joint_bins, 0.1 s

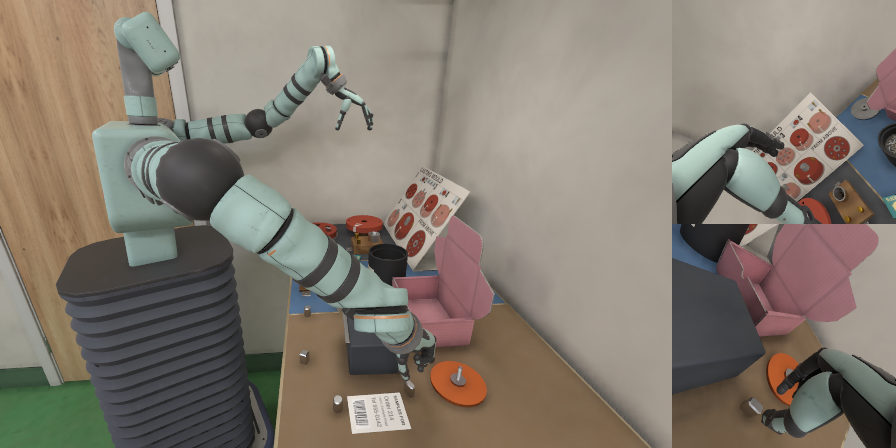R joints 19 102 -62 85 162 -17 -55, 362 -612 62, 0 0 -100, 100 3 0, 12, tips 12 22 104, 12 57 106, 5 36 62. L joints 100 7 -24 56 82 -123 72, 563 -80 442, 0 0 -100, -94 34 0, 81, tips 13 10 103, 18 -89 104, 3 -90 105. Torso joints 316. Base. Camera 29 -917 509, 46 81 -36, 87 -49 0

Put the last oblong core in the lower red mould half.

127 126 129 126 129 127 127 38 128 128 128 128 128 128 128 128 128 128 128 128 128 128 128 128 255 128 128 128 128 128 128 128 128 128 128 128 128 128
